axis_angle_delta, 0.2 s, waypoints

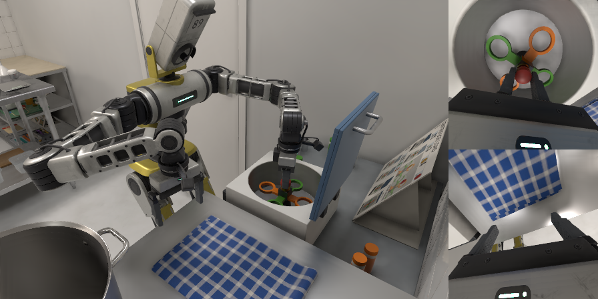R 390 -311 217, 0 0 -100, -17 -98 0, 110. L 505 36 147, 0 0 -100, 38 -92 0, 31. Base. Camera 837 -663 714, -55 66 -51, 78 63 -3

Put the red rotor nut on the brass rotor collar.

right position: 0.0 0.0 0.0
left position: -0.1 0.0 -0.3; gripper: 0.0
base: 0.0 0.0 0.0
